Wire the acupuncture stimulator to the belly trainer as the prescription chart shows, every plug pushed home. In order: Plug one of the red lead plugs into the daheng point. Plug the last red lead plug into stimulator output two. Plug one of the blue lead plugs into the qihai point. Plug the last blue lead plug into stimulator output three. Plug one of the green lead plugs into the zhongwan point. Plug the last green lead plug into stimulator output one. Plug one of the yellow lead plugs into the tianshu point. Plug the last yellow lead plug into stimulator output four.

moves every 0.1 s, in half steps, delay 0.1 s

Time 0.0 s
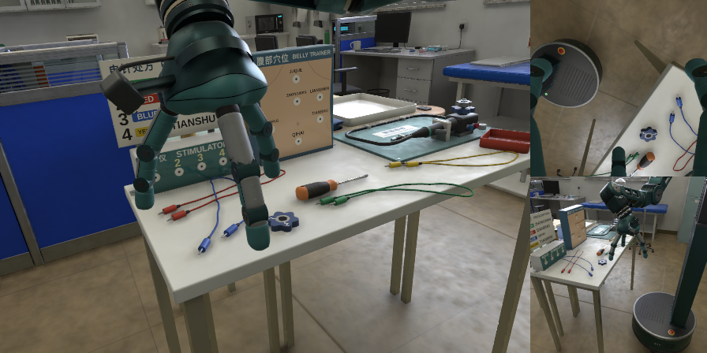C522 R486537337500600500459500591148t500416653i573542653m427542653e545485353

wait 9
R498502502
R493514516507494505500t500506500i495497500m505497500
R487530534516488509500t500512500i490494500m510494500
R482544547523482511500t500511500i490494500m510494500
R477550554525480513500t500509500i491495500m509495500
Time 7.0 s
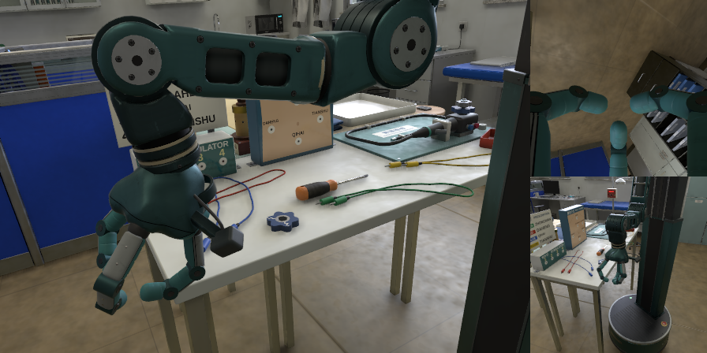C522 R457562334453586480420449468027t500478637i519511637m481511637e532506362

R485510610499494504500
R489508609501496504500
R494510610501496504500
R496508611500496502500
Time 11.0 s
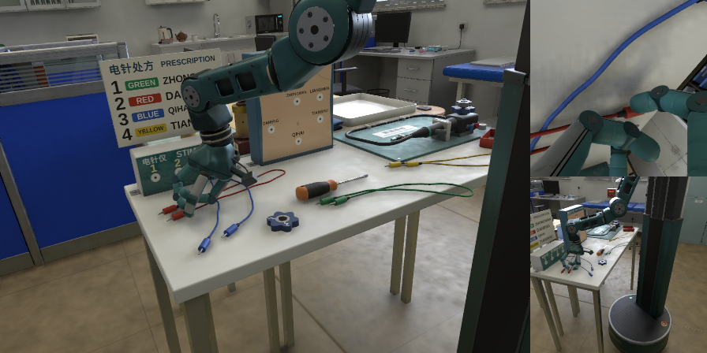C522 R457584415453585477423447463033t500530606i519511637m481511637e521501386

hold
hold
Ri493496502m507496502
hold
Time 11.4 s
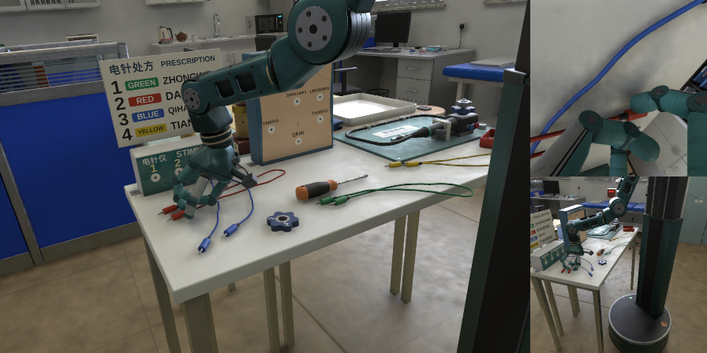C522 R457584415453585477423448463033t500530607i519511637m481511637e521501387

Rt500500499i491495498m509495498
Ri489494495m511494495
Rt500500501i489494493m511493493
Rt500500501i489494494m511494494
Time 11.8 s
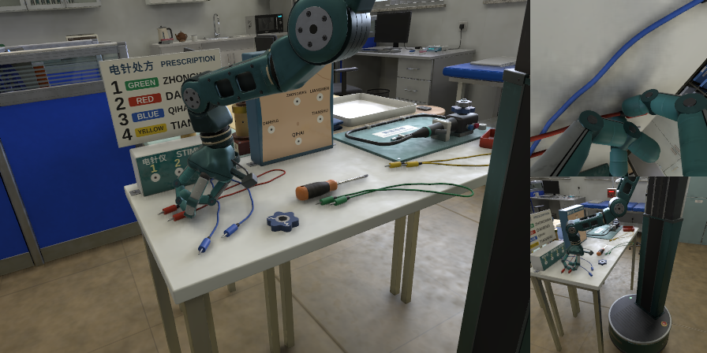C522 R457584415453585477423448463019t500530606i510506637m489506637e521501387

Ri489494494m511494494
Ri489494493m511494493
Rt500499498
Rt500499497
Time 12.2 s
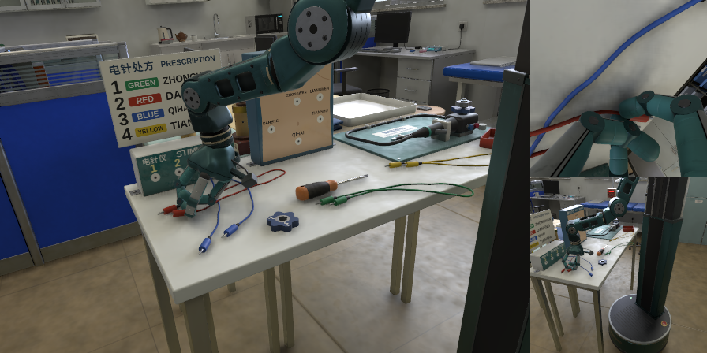C522 R457584415453585478423448463016t500530607i508505637m492505637e521501387

hold
hold
R505484503500504500500
R511468506500506500500
R521456514500514500500
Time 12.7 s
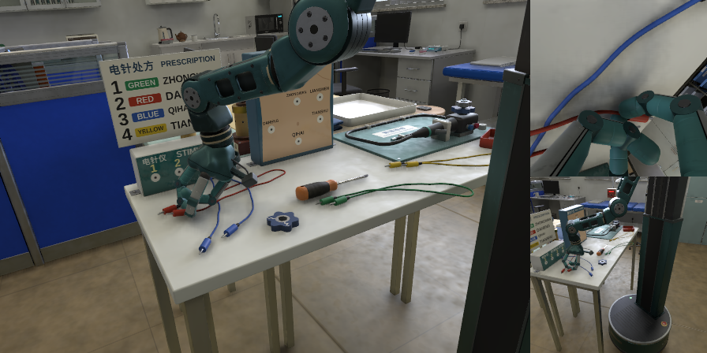C522 R457583415453585478423448464015t500529604i508505637m492505637e522502386

R533452521500524500500
R543456527500532500500
R548464532500536500500
R548472532500538500500
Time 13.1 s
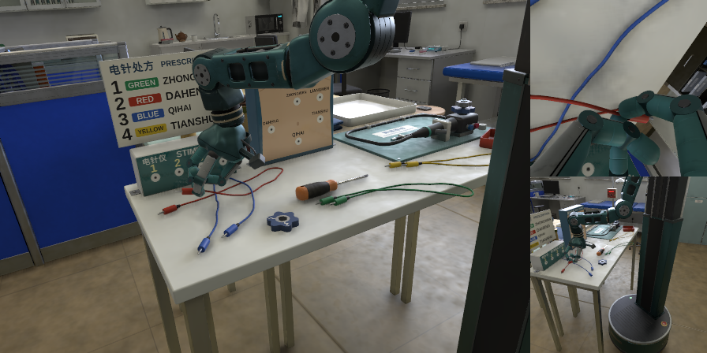C522 R465573420449585487417448479015t500529604i508505637m492505637e531505382

R548478532500540500500
R548482532500540500500
R548486532500538500500
R548486532500538500500
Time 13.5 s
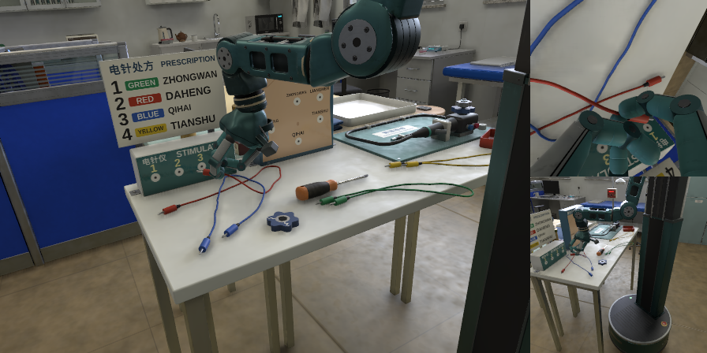C522 R474569427448585500415448500015t500529604i508505637m492505637e535506380

R546488531500538500500
R546490531500538500500
R546492531500538500500
R544492533500538500500
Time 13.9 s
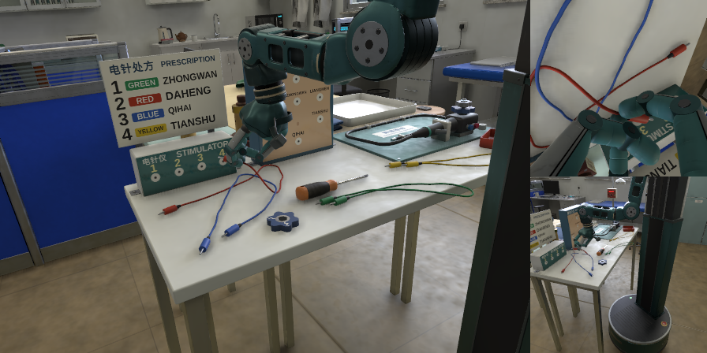C522 R485566435450585516419447526015t500529604i508505637m492505637e540507378

R544494533500540498500
R545494535500540498500
R543494536500538498500
R543494538500538498500
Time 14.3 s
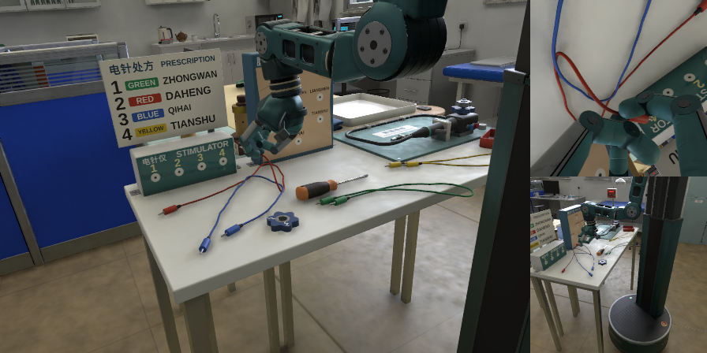C522 R494565442457585529429448548015t500529604i508505637m492505637e541507378

R542494540500538498500
R540494542500538498500
R537494545497538497500
R530496553497538497500
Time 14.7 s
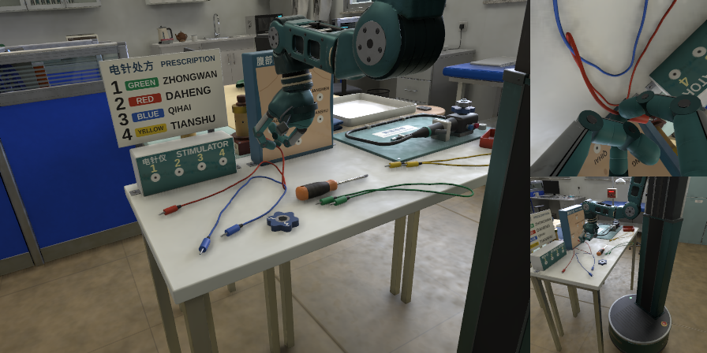C522 R503563451467586539444449566015t500529604i508505637m492505637e541506382

R523500556495534497500
R512502553493524495500
R500502547493514495500
R496502528495506497500
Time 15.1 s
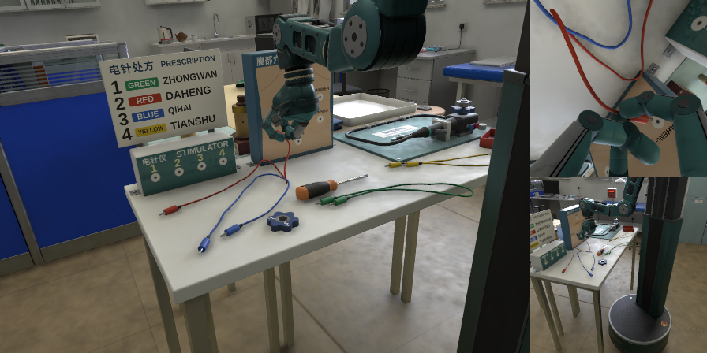C522 R507563462478589541458453578015t500529604i508505637m492505637e537503392

hold
hold
R500498500
hold
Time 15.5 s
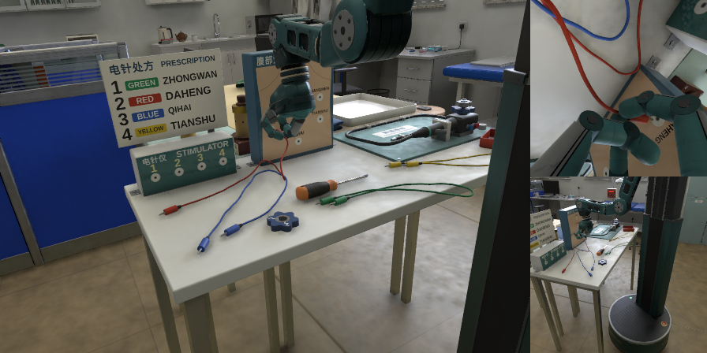C522 R507564464479589540459455579015t500529604i508505637m492505637e537503394

hold
R497504507
R494506511
R492504512
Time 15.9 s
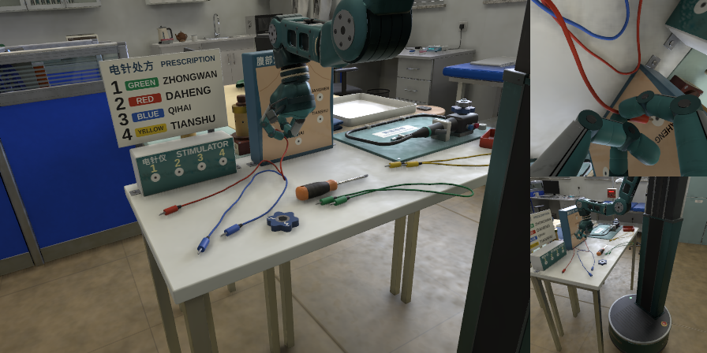C522 R507564465479589540459455579015t500529604i508505637m492505637e536502395

R494500511
R496498509
R495496507
R497496505
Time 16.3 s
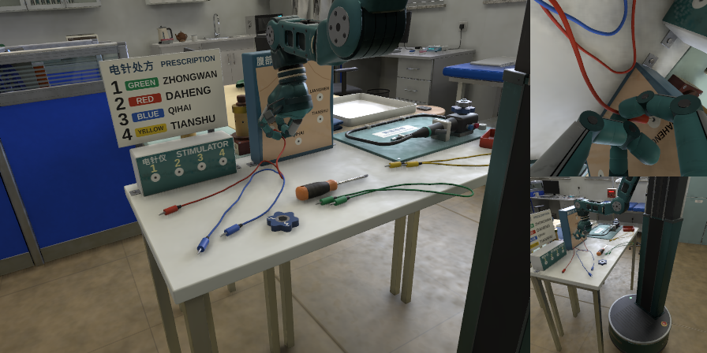C522 R505564467479589540459455579015t500529604i508505637m492505637e535501397

R498494502
R498494502
R497494505
R495496507
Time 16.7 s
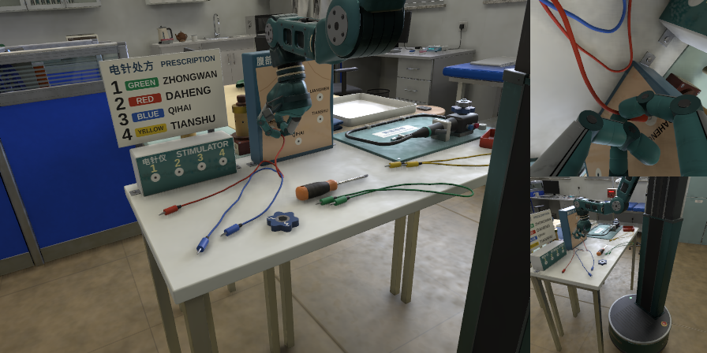C522 R505563468479589540459455579015t500529604i508505637m492505637e535501398

R494496511
R491498516
R489498523
R486496528
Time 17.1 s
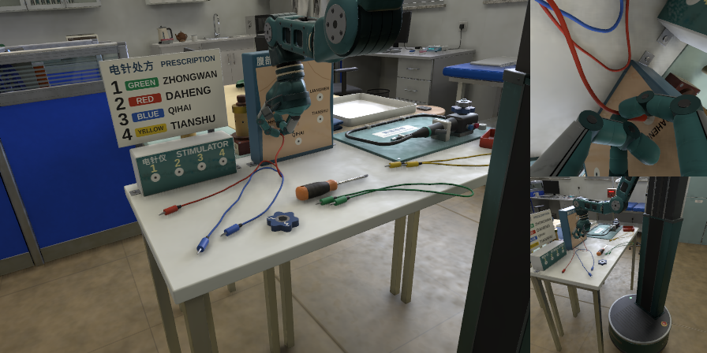C522 R505563469480589540459455579015t500529604i508505637m492505637e534500400

R486496530t500500499
R481496537
R480496541t500500501
R481496535
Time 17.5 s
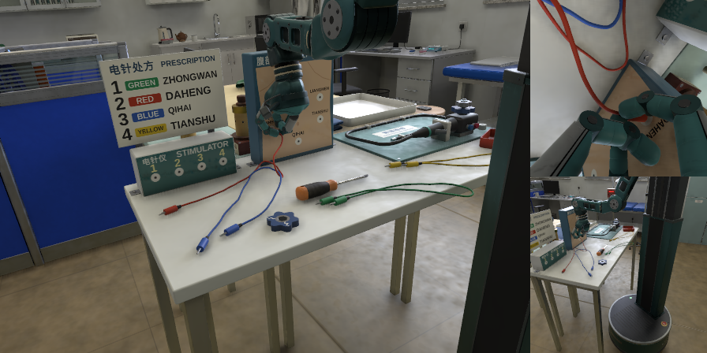C522 R504563471480590539459456580015t500529603i508505636m492505636e533499403

R482496531
R490496519
R495496507
R497496505
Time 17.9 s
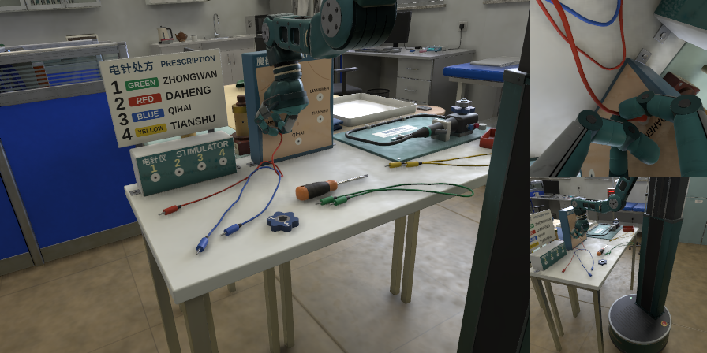C522 R504563471480590540459456580015t500529604i508505636m492505636e533499402

hold
R497496505t500500499
hold
Rt500490513i498499500m502499500
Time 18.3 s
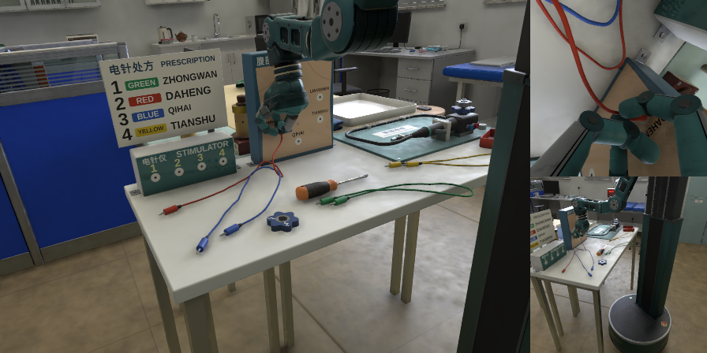C522 R504563471480589540459455579015t500529604i508505637m492505637e534500401

Rt500463531i503502499m497502499
R497496505t500459529i509505499m491505499
R498482502504500501500t500464517i513507498m487507498
R503466493507500503500t500475509i511506499m488507499
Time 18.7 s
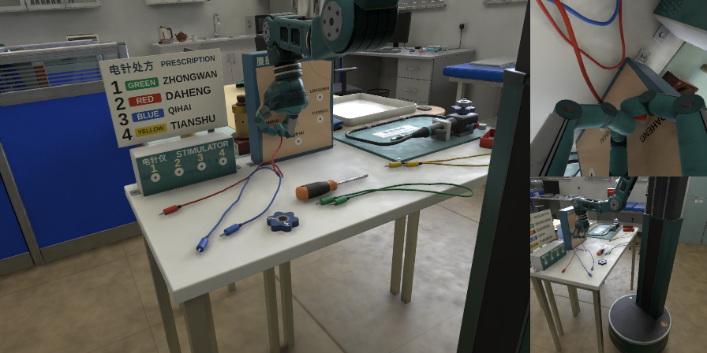C522 R504563471480589540459455579003t500502628i512507637m488507637e534500401

R511462465510496506500t500479505i506503500m493504500
R513462440514490509500t500492502i500500501m500500501
R498480435512480508500t500499500
R475498444507468505500t500504499
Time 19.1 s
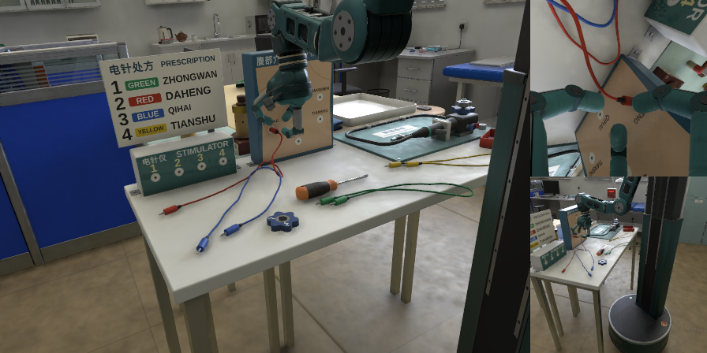C522 R505555463473585546458447573033t500474637i520512636m479512636e539505387

R458512456502462502500
R453516461500460500500t500502500
R451518464500460500500
R451516464500460500500
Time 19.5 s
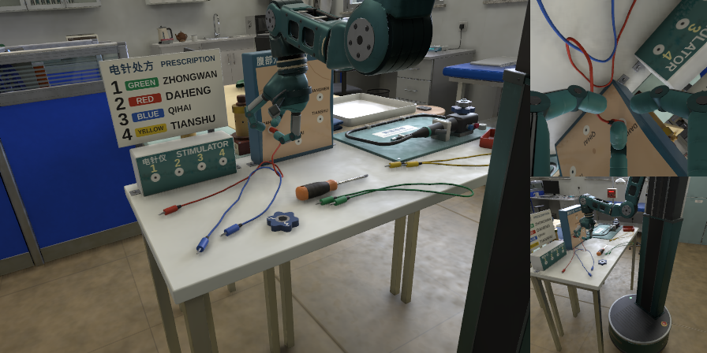C522 R496557454461583539440445559028t500478636i519511636m480511636e539506383

R451514464500462500500
R451514466500462500500
R451514466500460500500
R450514468500460500500
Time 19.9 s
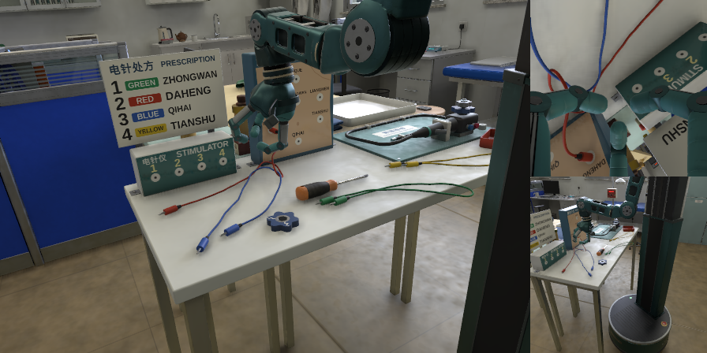C522 R486560446452583527427445540028t500478637i519511636m480511636e537506383

R448516468498460500500
R448516468498460500500
R450516468500462500500
R450514470500462500500
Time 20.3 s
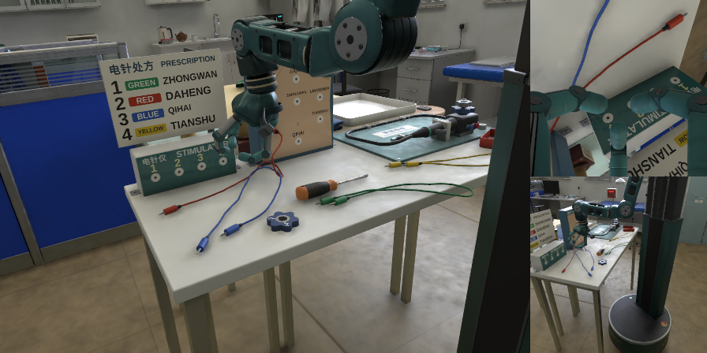C522 R475563439446584511418445518028t500478637i519511636m480511636e533505385

R448514470500462500500
R448516470500460500500
R448516468500460500500
R448516470500462500500
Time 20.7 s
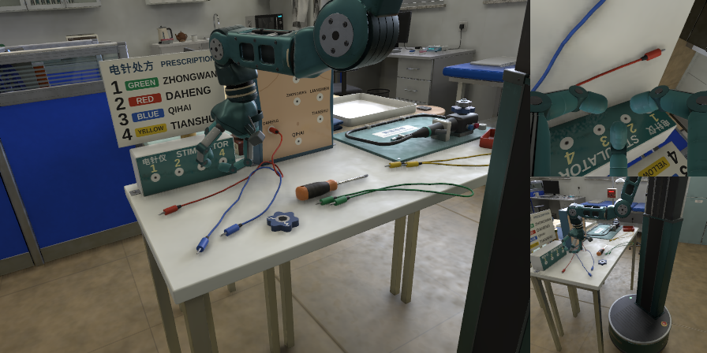C522 R465567432446584496416446494028t500478637i519511636m480511636e527503387

R448514470500462500500
R449514472500462500500
R454512475500466500500
R463510480500474500500
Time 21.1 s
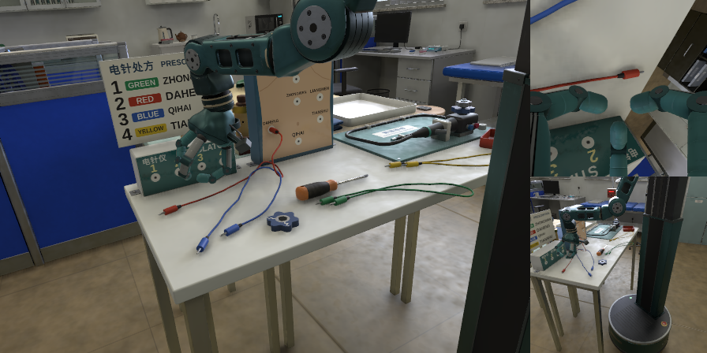C522 R455569426448584483420446474028t500478637i519511636m480511636e521500390

R479506488500486500500
hold
hold
hold
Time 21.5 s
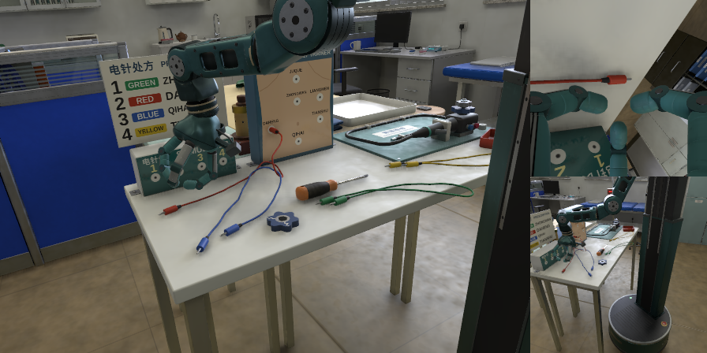C522 R450571423451584477424446464028t500478637i519511636m480511636e516498391

hold
Rt500505505
Rt500508508
Rt500514501
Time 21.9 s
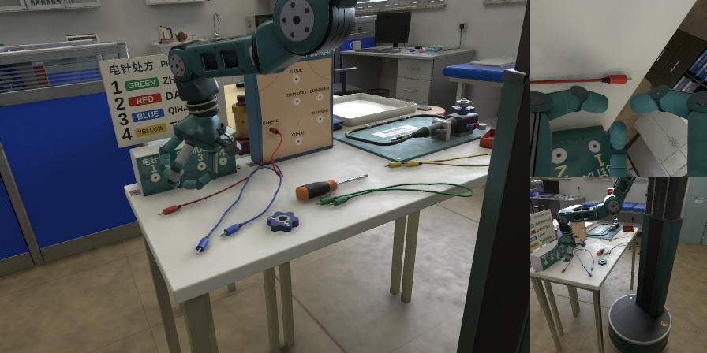C522 R450571423451584477424446465025t500482641i519511636m480511636e516498391

Rt500522488
Rt500522487
Rt500520485
Rt500518484
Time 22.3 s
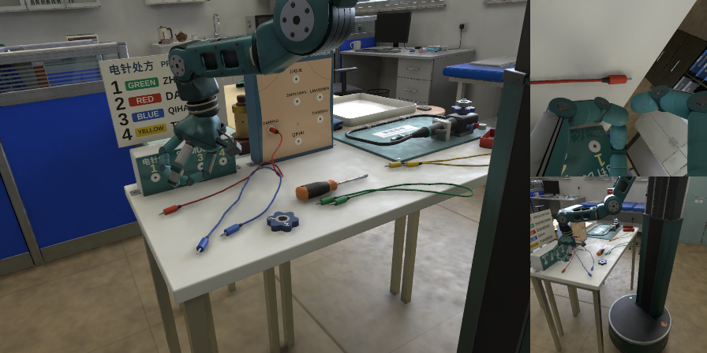C522 R450571423451584477424446465016t500505631i519511636m480511636e516498391

Rt500516483
Rt500515484
Rt500511488
hold
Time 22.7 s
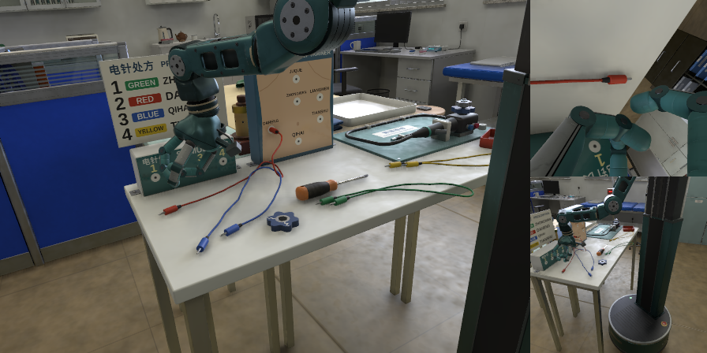C522 R450571423451584477424446465031t500527609i519511636m480511636e516498391

Rt500503497
R500504500
R502524498502502498500
R503544495
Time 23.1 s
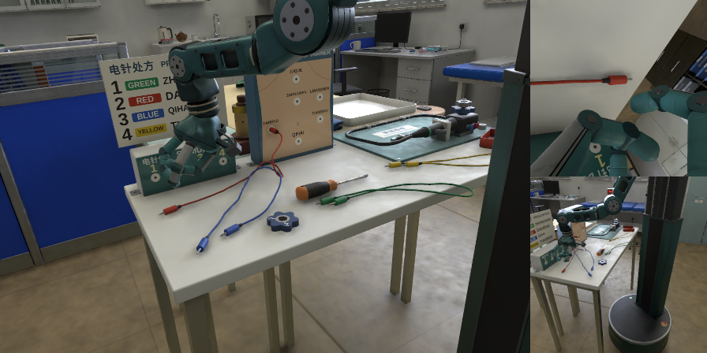C522 R450573423451584478423446465033t500530606i519511636m480511636e516498392

R503552495502502498500
R503548497
R502538498502502498500
R500528500
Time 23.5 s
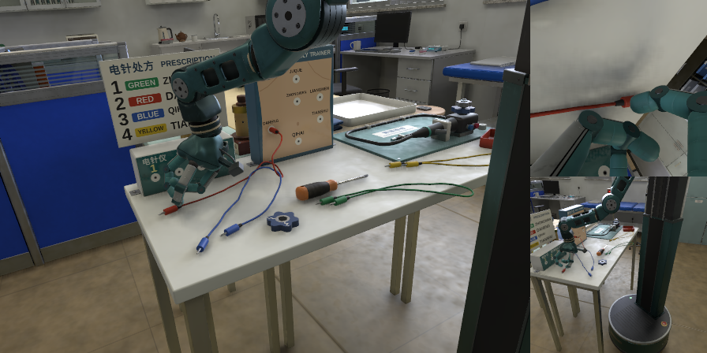C522 R451582423452585479422447465033t500530607i519511636m480511636e513496393

R500514500500502500500
R500504500
hold
hold
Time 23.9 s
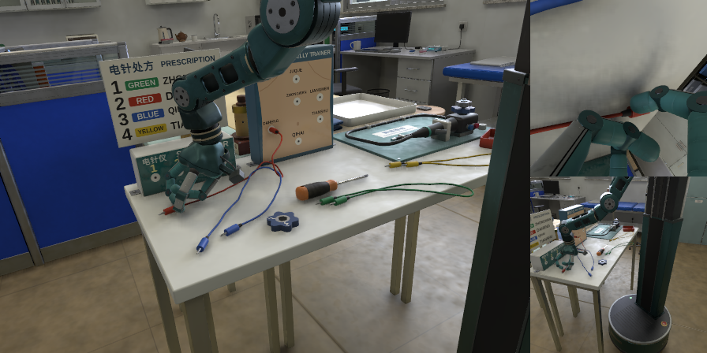C522 R451584423452585479422447466033t500530606i519511636m480511636e512496394

Ri493496502m507496502
hold
Ri491495499m509495499
Ri489494496m511494496
Ri489494494m511494494
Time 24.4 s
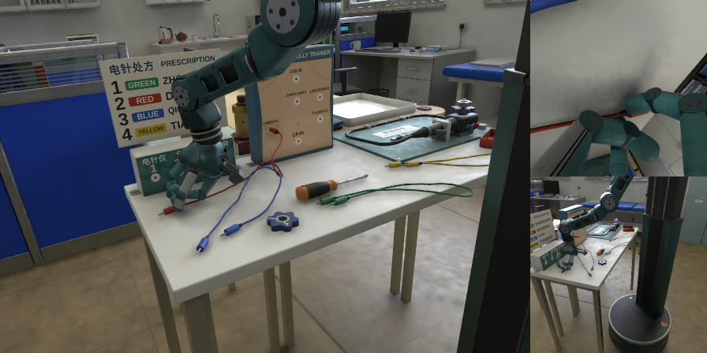C522 R451584423452585479422447466023t500530607i513508638m487508638e512496394

Ri489494493m511494494
Ri489493491m511494492
Rm511494492
Rt500499498
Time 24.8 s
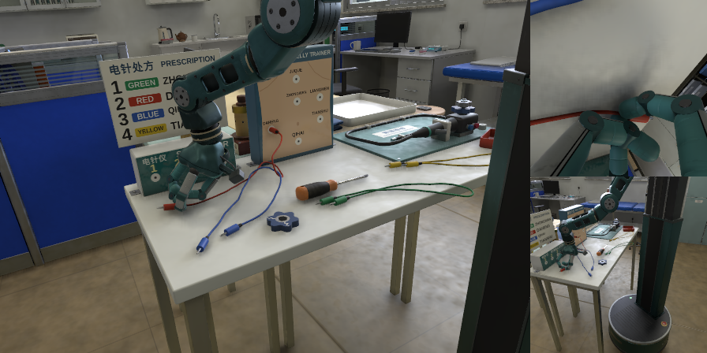C522 R451584423452585479422447466016t500530607i508505636m492505636e512496394

Rt500499497
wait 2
R502484502500502500500
R504468501500506500500
R505458503500514500500
